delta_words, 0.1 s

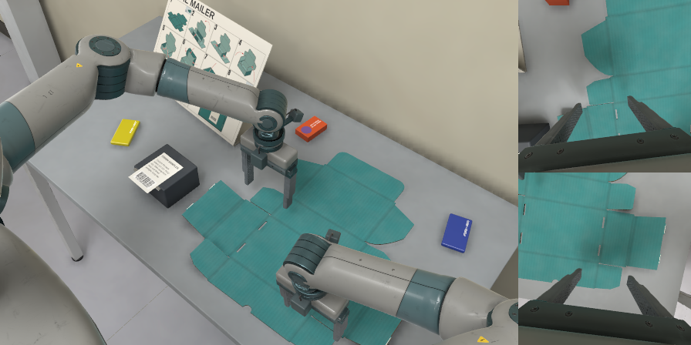R 99 973 468, 9 99 11, 78 -1 -62, 108. L 11 975 798, -1 100 0, 78 1 -63, 108. Base. Camera 1038, -1 75 66, 100 1 0

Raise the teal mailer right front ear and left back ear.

R left 2 down 1 tipleft 1 L right 2 down 2 tipright 1 B500500500
